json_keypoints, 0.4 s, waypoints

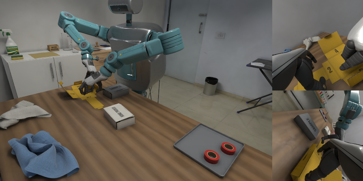R 461 9 48, 29 -5 -96, 19 98 1, 55, tips 15 -1 125, 15 94 127, 7 44 74. L 519 111 39, -3 -31 -95, -98 18 -3, 36, tips 15 -12 112, 16 -82 113, 6 -43 74. Base. Camera 948 803 408, -69 -60 -40, -67 74 3
{"right": {"points": [426.0, 15.0, 162.5, 453.6, -27.8, 47.5, 468.3, 46.2, 48.2], "thumb": [15.2, -1.5, 124.6], "index": [15.4, 94.2, 127.0], "middle": [6.6, 43.7, 73.8]}, "left": {"points": [522.1, 148.4, 152.6, 491.3, 116.0, 37.8, 545.9, 105.8, 39.5], "thumb": [15.4, -12.0, 112.2], "index": [15.6, -81.6, 112.8], "middle": [6.3, -43.5, 74.5]}, "base": [0.0, 0.0, 0.000]}

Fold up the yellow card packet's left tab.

{"right": {"points": [426.1, 14.8, 162.3, 454.7, -23.3, 47.4, 467.5, 41.3, 48.0], "thumb": [15.1, 9.2, 125.6], "index": [15.4, 90.7, 127.7], "middle": [6.6, 43.6, 72.0]}, "left": {"points": [522.2, 147.6, 152.3, 491.5, 115.7, 37.4, 546.2, 105.2, 39.2], "thumb": [15.3, -11.5, 112.4], "index": [15.5, -81.6, 113.5], "middle": [6.3, -43.6, 73.9]}, "base": [0.0, -0.1, 0.000]}
